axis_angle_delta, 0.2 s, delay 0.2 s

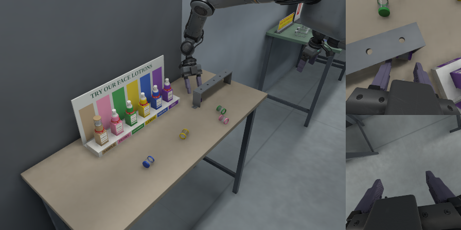R 300 -237 933, 19 -6 -98, 25 -96 11, 94. L 399 361 870, -55 3 -84, 7 100 0, 49. Base. Camera -647 919 1611, 73 -31 -60, -39 -92 0

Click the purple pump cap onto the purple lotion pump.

right position: 0.0 0.0 0.0
left position: -1.9 0.0 -2.8; rotation: 0.00 0.02 1.00 0.5; gripper: 2.7
base: 0.0 0.0 0.0
